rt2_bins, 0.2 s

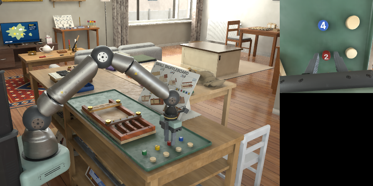R 491 -385 27, 0 0 -100, -29 -96 0, 37. Base. Camera -511 -1002 693, 73 59 -34, 63 -78 0

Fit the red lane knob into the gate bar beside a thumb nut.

0 128 128 124 128 128 128 169 128 128 128
